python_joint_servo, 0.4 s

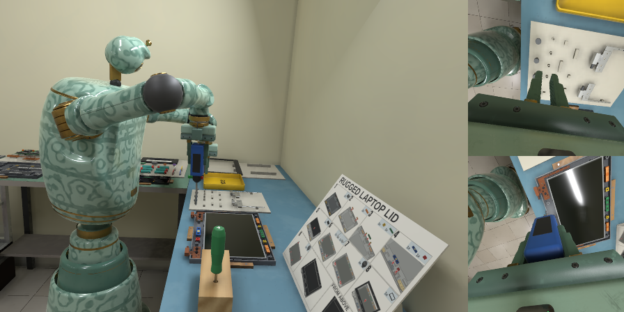R joints 119 26 -96 115 -105 102 -35, 399 -67 237, 1 0 -100, 100 1 1, 42. L joints 87 56 -83 131 -135 113 129, 381 220 123, 0 1 -100, 100 5 0, 15. Torso joints 287. Base. Camera 565 -1101 488, -4 98 -21, 100 6 7
right.servo_j([2.081, 0.461, -1.678, 2.015, -1.836, 1.784, -0.611])
right.gripper.move(0.042)
left.servo_j([1.514, 0.986, -1.446, 2.282, -2.357, 1.976, 2.257])
left.gripper.move(0.015)
torso.move(0.287)
base.move(0.000, 0.000, 0.000)

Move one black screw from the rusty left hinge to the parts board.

right.servo_j([2.147, 0.792, -1.738, 2.194, -1.843, 1.827, -0.785])
right.gripper.move(0.032)
left.servo_j([1.493, 0.628, -1.479, 2.135, -2.431, 2.006, 2.481])
torso.move(0.288)
